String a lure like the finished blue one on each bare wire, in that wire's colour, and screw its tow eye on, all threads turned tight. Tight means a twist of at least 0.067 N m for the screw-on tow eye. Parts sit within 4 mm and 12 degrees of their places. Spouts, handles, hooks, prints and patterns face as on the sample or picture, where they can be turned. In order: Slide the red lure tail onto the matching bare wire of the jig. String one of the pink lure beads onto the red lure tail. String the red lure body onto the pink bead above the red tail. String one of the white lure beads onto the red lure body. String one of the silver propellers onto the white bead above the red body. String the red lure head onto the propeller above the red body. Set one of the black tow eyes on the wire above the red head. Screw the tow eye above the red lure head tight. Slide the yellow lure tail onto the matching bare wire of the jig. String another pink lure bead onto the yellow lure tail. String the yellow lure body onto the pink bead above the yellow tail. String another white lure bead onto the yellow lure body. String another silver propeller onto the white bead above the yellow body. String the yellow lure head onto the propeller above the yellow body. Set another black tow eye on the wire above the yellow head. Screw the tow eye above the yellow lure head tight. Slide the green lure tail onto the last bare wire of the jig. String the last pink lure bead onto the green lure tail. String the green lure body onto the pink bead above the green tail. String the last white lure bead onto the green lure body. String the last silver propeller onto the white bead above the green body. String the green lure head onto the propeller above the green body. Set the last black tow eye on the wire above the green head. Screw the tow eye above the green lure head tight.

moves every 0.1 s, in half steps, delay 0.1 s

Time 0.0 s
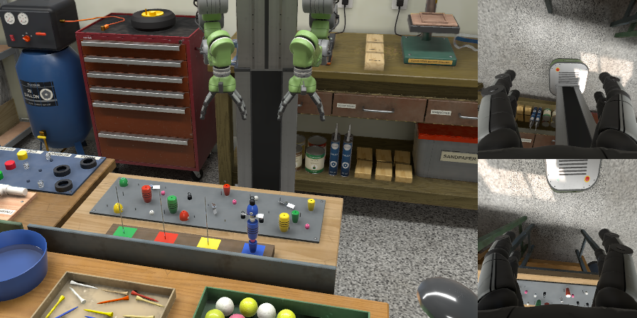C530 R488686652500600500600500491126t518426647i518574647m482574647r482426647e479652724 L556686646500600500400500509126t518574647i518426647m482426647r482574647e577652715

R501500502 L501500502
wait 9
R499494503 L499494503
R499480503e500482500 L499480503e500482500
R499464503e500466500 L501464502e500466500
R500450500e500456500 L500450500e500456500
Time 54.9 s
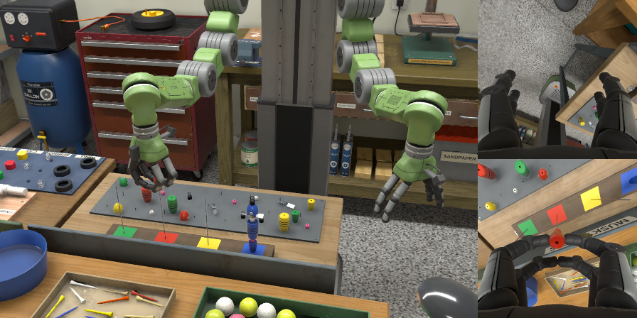C530 R448669508500600500580500441015t518484631i518516631m482507627r482493627e473625580 L603678494501600500405501470126t518574647i518426647m482426647r482574647e595630570

hold
hold
R500498504
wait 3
R500502504
R500504504
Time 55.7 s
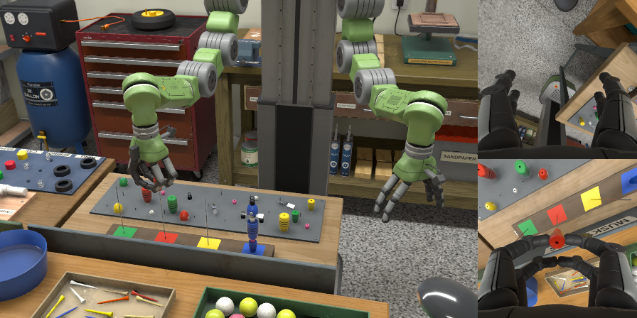C530 R448669508500600500580500441015t518484631i518516631m482507627r482493627e473625580 L603678494501600500405501470126t518574647i518426647m482426647r482574647e595630570

R500512504
R500520504
R500530504
R499534503498500501500
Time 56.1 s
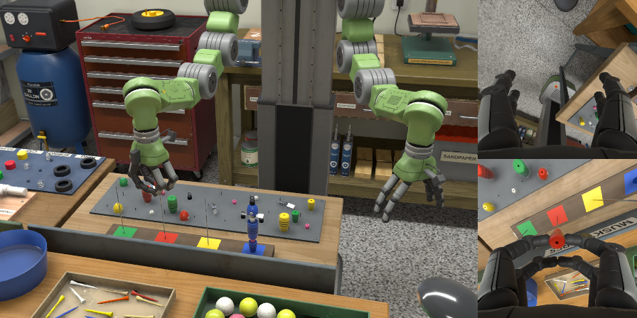C530 R448673509500600500580500441015t518484631i518516631m482507627r482493627e473627580 L603678494501600500405501470126t518574647i518426647m482426647r482574647e595630570

R499532503491500505500
R500528504484500512500
R502530503475500517500
R502532503473500521500
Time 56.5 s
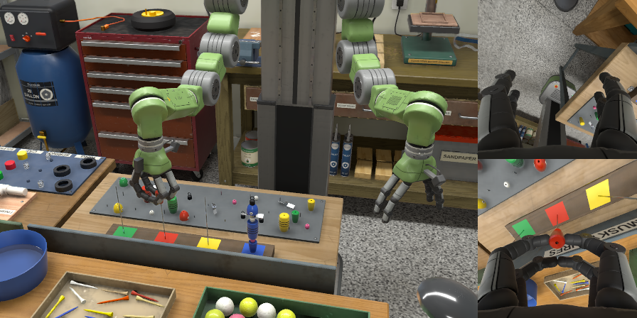C530 R448680509494600493580500441015t518484631i518516631m482507627r482493627e475633584 L603678494501600500405501470126t518574647i518426647m482426647r482574647e595630570

R501536506471500522500
R500538504471500522500
R500538504470500520500i500489494
R500538504470500520500
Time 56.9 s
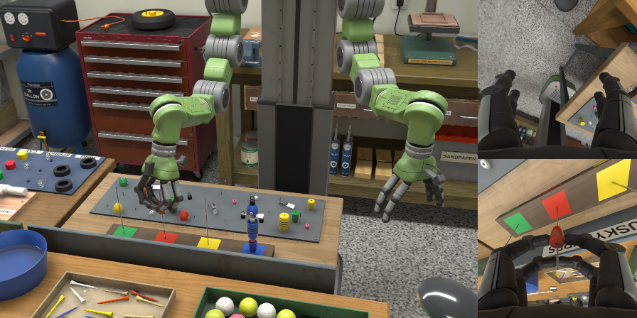C530 R447687508480594473580500441015t518484631i518516631m482507627r482493627e481646596 L603678494501600500405501470126t518574647i518426647m482426647r482574647e595630570

R501536506471500522500
R503534505473500521500
R503528505475500517500
R502526503481500514500
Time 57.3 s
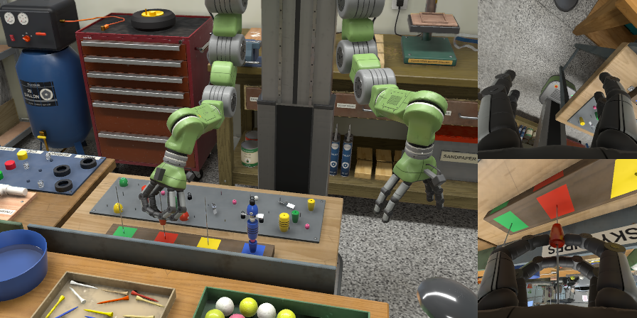C530 R447694508467583456580500440015t518484631i518515630m482507627r482493627e487655609 L603678494501600500405501470126t518574647i518426647m482426647r482574647e595630570

R499534503487500510500
R499544503
R499544503
R499534503
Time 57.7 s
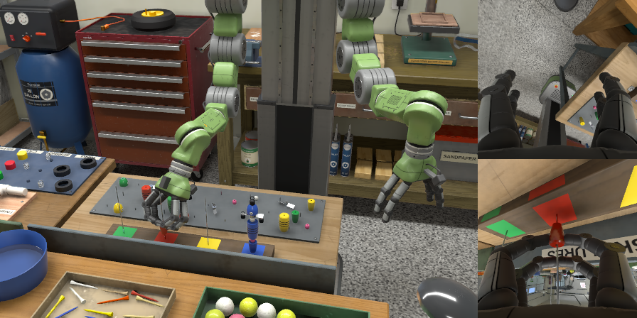C530 R448702508462578450580500440015t518484631i518515630m482507627r482493627e489658615 L603678494501600500405501470126t518574647i518426647m482426647r482574647e595630569

R499518503
R499504503
hold
hold
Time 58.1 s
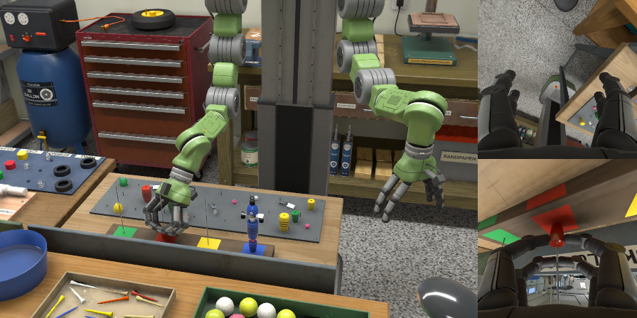C530 R448706508462578450580500440015t518484631i518515630m482507627r482493627e489659615 L603678494501600500405501470126t518574647i518426647m482426647r482574647e595630569

R499500503t500505497i500492497
R498502501t500502499i500497499
R498502501t500499500i500501500m500501500r500499500
R499502503t500499500m500502500r500498500
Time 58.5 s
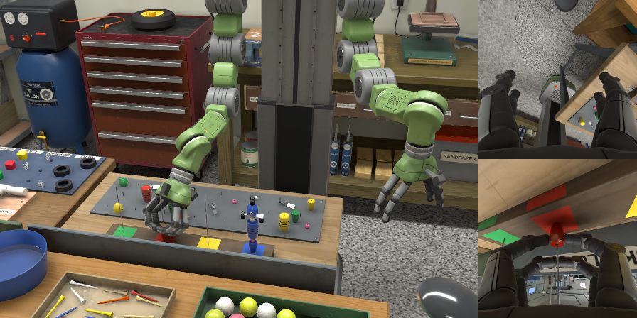C530 R447706508462578450580500440016t518484631i518516631m482507627r482493627e489659615 L603678494501600500405501470126t518574647i518426647m482426647r482574647e595630569

Rt500498500i500501499m500503500r500497500
R500500504t500498499i500502499m500503500r500497500
R507488512t500494500i500506500m500508501r500492501
R514476519i500507500m500511502r500489502
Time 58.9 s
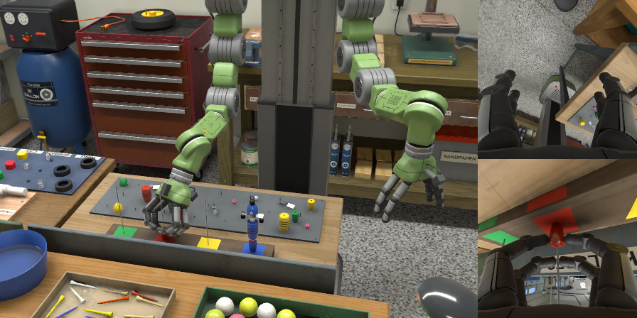C530 R448706509462578450580500440021t518481631i518518630m482510627r482490627e489659615 L603678494501600500405501470126t518574647i518426647m482426647r482574647e595630569

R523464530502500496500t500497500i500505501m500510503r500490503
R530464542508500493500i500501501
R541474552511500491500i500499500m500504502r500496502
R552490559514500492500
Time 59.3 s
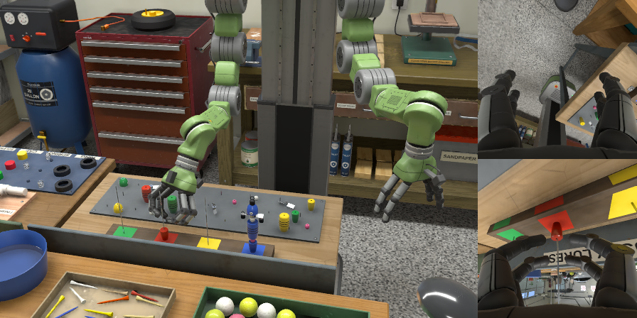C530 R453700516465580452580500440030t518477631i518523631m482520630r482480630e491659620 L603678494501600500405501470126t518574647i518426647m482426647r482574647e595630569

R570508570516500488500
R584520580519500486500
R589528584521500485500
R590532586521500485500
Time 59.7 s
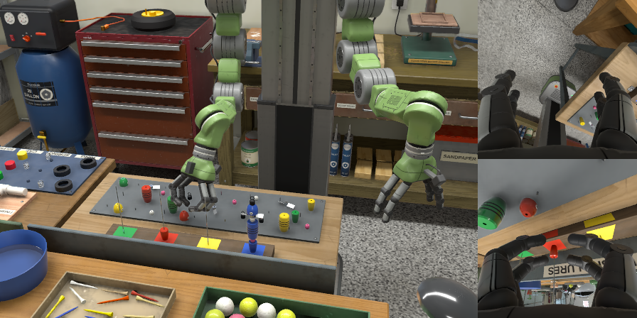C530 R468702531472588462580500440029t518477631i518523630m482522630r482478630e493660629 L603678494501600500405501470126t518574647i518426647m482426647r482574647e595630569

R585534582518500484500
R580536578518500484500
R571534567518500487500
R558530556514500489500
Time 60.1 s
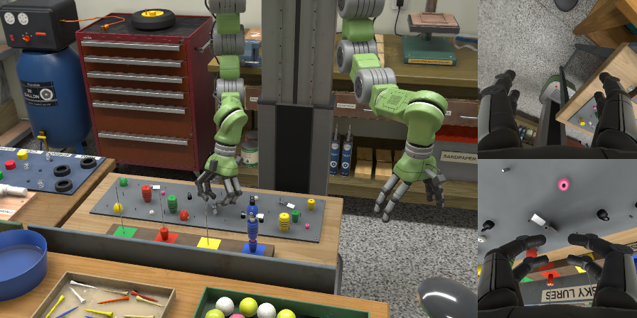C530 R485709547481595474580500440029t518477631i518523630m482522630r482478630e495661639 L603678494501600500405501470126t518574647i518426647m482426647r482574647e595630569

R542526542511500491500
R528520530
R516512518
R508506509
